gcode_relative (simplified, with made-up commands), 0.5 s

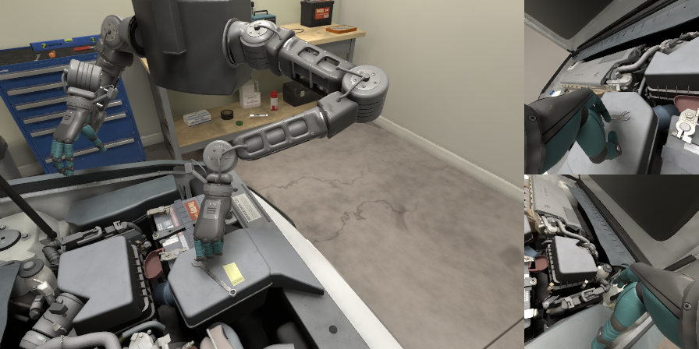R 407 -129 397, -1 1 -100, 100 0 -1, 96, tips 15 -12 123, 21 106 124, 4 106 125, -13 107 122. L 483 294 287, 1 1 -100, -98 -21 -2, 10, tips 17 -29 106, 18 -65 107, 6 -43 74, -10 -40 66. Base. Camera 850 593 849, -73 -32 -60, -38 92 -3

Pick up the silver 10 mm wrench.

T2 G91 G1 X30.1 Y13.7 Z-1.2 A-0.1 B-0.1 C-18.3 S9.8
